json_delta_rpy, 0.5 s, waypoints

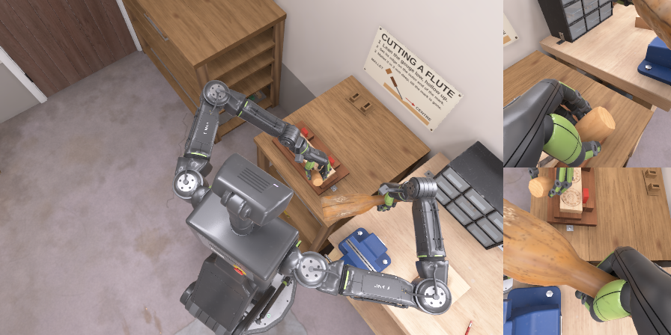R 394 -309 1069, -42 -14 -90, 67 62 -41, 0, tips 14 46 120, 21 44 123, 4 44 123, -12 47 122, -27 47 108. L 404 -61 984, -32 -30 -90, -66 75 -2, 32, tips 11 -20 124, 21 -67 126, 5 -67 125, -12 -65 121, -27 -62 109. Base. Camera -173 -203 2278, 33 26 -91, 59 -81 -2

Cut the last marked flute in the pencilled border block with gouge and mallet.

{"right": {"position": {"x": -1.2, "y": 1.6, "z": 2.0}, "rotation": {"roll": 1.0, "pitch": 0.4, "yaw": -0.5}, "thumb": {"thumb_x": 12.9, "thumb_y": 35.0, "thumb_z": -22.9}, "index": {"index_x": -4.4, "index_y": -32.6, "index_z": -24.2}, "middle": {"middle_x": 1.3, "middle_y": -9.8, "middle_z": -6.4}, "little": {"little_x": 0.1, "little_y": -0.7, "little_z": 0.4}}, "left": {"position": {"x": 2.3, "y": -3.2, "z": 4.0}, "rotation": {"roll": 0.0, "pitch": -0.1, "yaw": 0.0}, "grip": 0.18, "thumb": {"thumb_x": 6.5, "thumb_y": -40.0, "thumb_z": -14.4}, "index": {"index_x": -0.7, "index_y": 23.4, "index_z": -8.2}, "middle": {"middle_x": -0.8, "middle_y": 9.8, "middle_z": -3.4}, "ring": {"ring_x": 0.7, "ring_y": 3.6, "ring_z": -1.7}, "little": {"little_x": -0.1, "little_y": -0.5, "little_z": 0.0}}, "base": {"forward": 0.4, "left": 0.3, "turn_left": 0.0}}
